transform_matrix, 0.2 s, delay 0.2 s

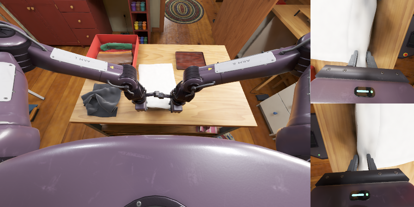R 384 -91 18, 17 14 -98, 98 0 17, 27. L 393 57 18, 18 -14 -97, -98 0 -18, 27. Base. Head 0 63. Camera 98 -1 604, 46 0 -89, 0 -100 0
right matrix: -0.025 0.985 0.173 0.384 0.990 0.001 0.138 -0.091 0.136 0.174 -0.975 0.018; gripper: 0.027
left matrix: -0.022 -0.984 0.179 0.393 -0.990 -0.004 -0.142 0.057 0.141 -0.180 -0.974 0.018; gripper: 0.027
base: 0.000 0.000 0.000
head: -0.001 1.100

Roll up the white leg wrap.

right matrix: -0.025 0.984 0.174 0.380 0.990 0.000 0.139 -0.091 0.136 0.176 -0.975 0.018; gripper: 0.021
left matrix: -0.021 -0.984 0.176 0.389 -0.990 -0.004 -0.143 0.057 0.141 -0.177 -0.974 0.019; gripper: 0.021
